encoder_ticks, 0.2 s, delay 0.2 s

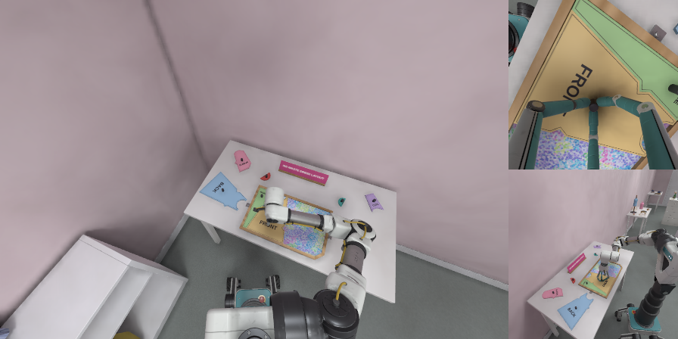R joints 56 41 -71 129 61 -102 103, 457 -111 30, 6 -2 -100, 92 -38 7, 11, tips 0 -12 198, 11 6 200, -10 6 199. Torso joints 348. Base. Camera 82 -10 1062, 56 -2 -83, -4 -100 0
2681,2514,1238,3519,2737,883,3218,11,0,-12,198,11,6,200,-10,6,199,348,0,0,2048

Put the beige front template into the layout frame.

2682,2514,1239,3519,2737,882,3219,21,0,-19,199,17,10,200,-16,10,199,348,0,0,2048
